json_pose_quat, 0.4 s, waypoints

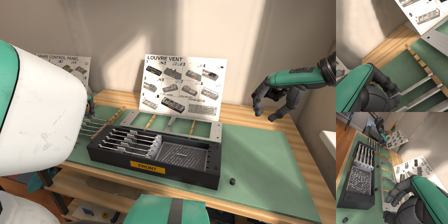R 427 -403 262, 11 15 -98, 54 82 19, 15, tips 15 32 124, 23 61 125, 6 62 125, -10 41 66, -21 39 60. L 666 245 58, 10 -1 -99, -98 15 -10, 0, tips 15 -38 124, 24 -52 126, 6 -53 124, -10 -40 64, -21 -40 58. Base. Camera 24 -216 499, 84 12 -52, 14 -99 -1
{"right": {"position": [0.427, -0.403, 0.262], "rotation": [0.030, 0.283, 0.955, 0.088], "gripper": 0.015, "thumb": [0.015, 0.032, 0.124], "index": [0.023, 0.061, 0.125], "middle": [0.006, 0.062, 0.125], "ring": [-0.010, 0.041, 0.066], "little": [-0.021, 0.039, 0.060]}, "left": {"position": [0.666, 0.245, 0.058], "rotation": [0.033, -0.652, 0.757, -0.039], "gripper": 0.000, "thumb": [0.015, -0.038, 0.124], "index": [0.024, -0.052, 0.126], "middle": [0.006, -0.053, 0.124], "ring": [-0.010, -0.040, 0.064], "little": [-0.021, -0.040, 0.058]}, "base": [0.000, 0.000, 0.000]}

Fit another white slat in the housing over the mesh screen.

{"right": {"position": [0.426, -0.403, 0.262], "thumb": [0.015, 0.031, 0.124], "little": [-0.022, 0.039, 0.059]}, "left": {"position": [0.661, 0.239, 0.116], "thumb": [0.017, -0.054, 0.119], "index": [0.022, -0.045, 0.123], "middle": [0.005, -0.047, 0.122], "ring": [-0.010, -0.040, 0.059], "little": [-0.021, -0.040, 0.054]}}
